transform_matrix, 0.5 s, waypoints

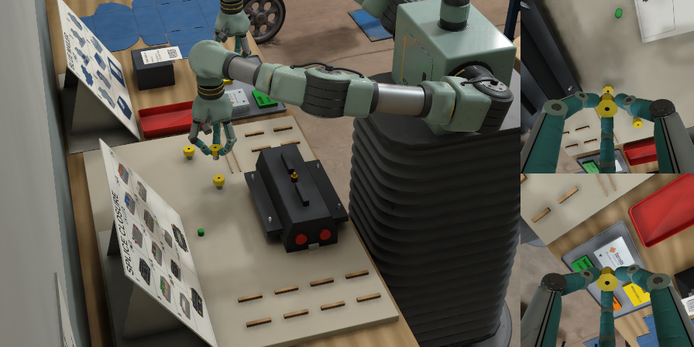R 453 -386 171, 1 1 -100, 50 -86 -1, 24, tips 0 -19 146, 17 10 146, -18 10 146. L 588 -11 172, 0 0 -100, 98 18 0, 24, tips 0 20 146, 17 -10 145, -18 -10 145. Base. Camera 843 1473 1291, -19 -76 -62, -97 26 -2
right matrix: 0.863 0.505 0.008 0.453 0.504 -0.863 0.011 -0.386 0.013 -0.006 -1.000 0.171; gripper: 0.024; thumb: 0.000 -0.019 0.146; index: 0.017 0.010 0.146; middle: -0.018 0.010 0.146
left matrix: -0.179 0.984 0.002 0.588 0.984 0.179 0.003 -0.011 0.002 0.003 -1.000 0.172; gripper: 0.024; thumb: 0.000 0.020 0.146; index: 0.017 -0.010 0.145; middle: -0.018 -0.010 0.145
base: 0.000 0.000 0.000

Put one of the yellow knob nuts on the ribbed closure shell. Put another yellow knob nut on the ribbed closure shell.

right matrix: 0.863 0.504 0.004 0.455 0.504 -0.863 0.006 -0.386 0.006 -0.003 -1.000 0.170; gripper: 0.009; thumb: 0.000 -0.012 0.143; index: 0.007 0.004 0.141; middle: -0.007 0.004 0.141
left matrix: -0.179 0.984 -0.001 0.590 0.984 0.179 -0.001 -0.010 0.000 -0.001 -1.000 0.170; gripper: 0.009; thumb: 0.000 0.014 0.143; index: 0.008 -0.006 0.141; middle: -0.008 -0.004 0.141
base: 0.001 0.002 0.001
